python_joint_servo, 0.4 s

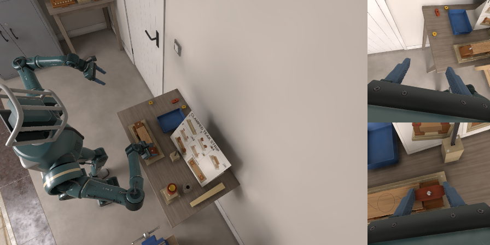R joints 88 45 -112 118 -142 65 91, 491 -171 896, 59 0 -81, -1 -100 0, 63. L joints 85 99 -70 129 -86 64 10, 401 355 1099, 57 -22 -79, -38 -93 -1, 81. Torso joints 415. Base. Camera 330 -601 2189, 31 35 -88, 86 -49 10
right.servo_j([1.529, 0.791, -1.963, 2.060, -2.481, 1.138, 1.592])
right.gripper.move(0.063)
left.servo_j([1.488, 1.723, -1.216, 2.255, -1.507, 1.123, 0.176])
left.gripper.move(0.081)
torso.move(0.415)
base.move(0.000, 0.000, 0.000)

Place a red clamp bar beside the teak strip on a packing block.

right.servo_j([1.524, 0.790, -1.964, 2.059, -2.487, 1.137, 1.596])
right.gripper.move(0.080)
